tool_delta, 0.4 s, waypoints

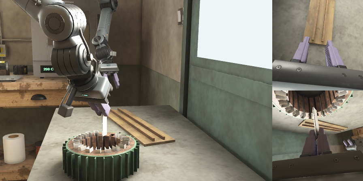R -88 192 762, 25 70 67, -94 0 34, 10. L -112 228 1396, 29 71 -64, -91 1 -41, 40. Base. Camera 353, 0 18 98, 100 -1 0

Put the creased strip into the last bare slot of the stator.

R482501531499474499498 L500500500
